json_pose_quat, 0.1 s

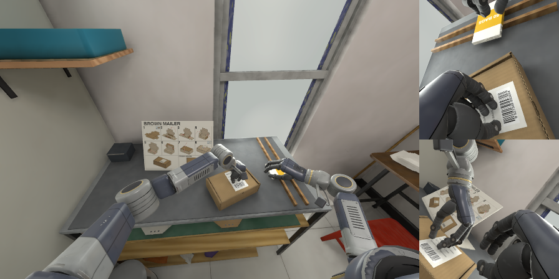R 491 -323 1001, 46 48 -74, 51 54 67, 14, tips 15 32 124, 23 61 125, 6 61 125, -10 40 66, -21 39 59. L 525 -187 922, -4 7 -100, -50 86 9, 15, tips 15 -33 125, 22 -64 126, 4 -61 125, -13 -61 122, -28 -63 109. Base. Camera 120 -12 1509, 78 -9 -62, -11 -99 0
{"right": {"position": [0.491, -0.323, 1.001], "rotation": [0.134, 0.344, 0.868, 0.332], "gripper": 0.014, "thumb": [0.015, 0.032, 0.124], "index": [0.023, 0.061, 0.125], "middle": [0.006, 0.061, 0.125], "ring": [-0.010, 0.040, 0.066], "little": [-0.021, 0.039, 0.059]}, "left": {"position": [0.525, -0.187, 0.922], "rotation": [0.011, 0.260, -0.965, -0.041], "gripper": 0.015, "thumb": [0.015, -0.033, 0.125], "index": [0.022, -0.064, 0.126], "middle": [0.004, -0.061, 0.125], "ring": [-0.013, -0.061, 0.122], "little": [-0.028, -0.063, 0.109]}, "base": [0.000, 0.000, 0.000]}

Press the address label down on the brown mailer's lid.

{"right": {"index": [0.024, 0.062, 0.125], "middle": [0.006, 0.061, 0.126]}, "left": {"position": [0.564, -0.174, 0.928], "rotation": [0.012, 0.260, -0.965, -0.043], "gripper": 0.014, "thumb": [0.015, -0.033, 0.124], "index": [0.022, -0.062, 0.126], "ring": [-0.013, -0.062, 0.122], "little": [-0.028, -0.064, 0.109]}}
